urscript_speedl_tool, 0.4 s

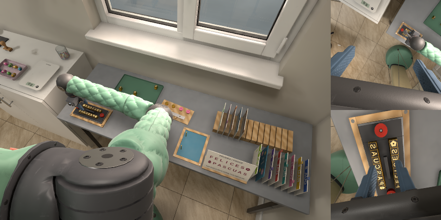R -509 944 617, 0 100 1, 30 -1 95, 35. L -716 368 683, 0 100 0, 100 0 -7, 110. Base. Camera 1783, -4 85 52, 100 4 0

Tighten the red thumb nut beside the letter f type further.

speedl(in_tool([-0.037, -0.006, -0.002, 0.00, 0.01, -1.34]), a=5) # right
rq_move(174) # right
speedl(in_tool([0.000, 0.000, 0.000, 0.00, 0.00, 0.00]), a=5) # left
rq_move(0) # left
set_base([0.000, 0.000, 0.000])
